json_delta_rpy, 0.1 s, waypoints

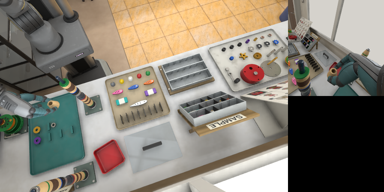R 532 21 1001, -10 49 -87, 98 22 1, 12, tips 13 22 104, 13 54 105, 5 38 53. Base. Camera 792 232 1419, -34 11 -93, 45 89 -6

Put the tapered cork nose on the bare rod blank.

{"arm": {"position": {"x": -16.5, "y": 16.4, "z": 39.5}, "rotation": {"roll": 0.0, "pitch": 0.1, "yaw": 6.0}, "grip": 0.00, "thumb": {"thumb_x": 0.9, "thumb_y": 11.5, "thumb_z": -2.8}, "index": {"index_x": 1.6, "index_y": -10.9, "index_z": -3.0}, "middle": {"middle_x": 0.0, "middle_y": 0.2, "middle_z": -0.4}}, "base": {"forward": -0.1, "left": -0.3, "turn_left": 0.0}}
